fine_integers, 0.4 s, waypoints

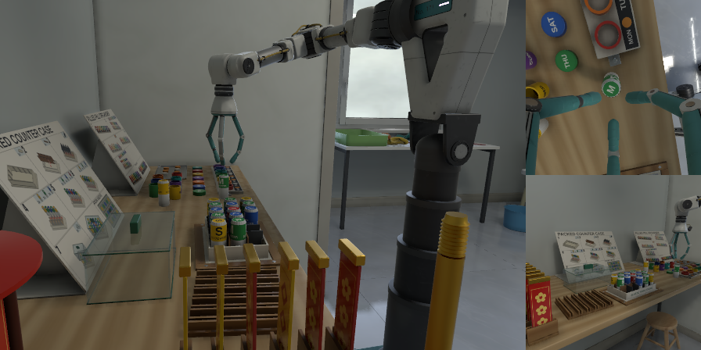R 436 -455 131, 0 0 -100, -66 75 1, 36, tips 0 -25 199, 21 13 199, -21 12 199. Base. Camera 619 742 349, -25 -95 -21, -97 25 2
43557,-45519,13088,11061,-29380,-90,3633,0,-2470,19892,2113,1251,19917,-2107,1239,19934,0,0,0

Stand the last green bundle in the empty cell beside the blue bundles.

43591,-46602,9892,11068,-29380,21,3655,0,-2573,19891,2138,1275,19925,-2214,1298,19935,0,1,-3
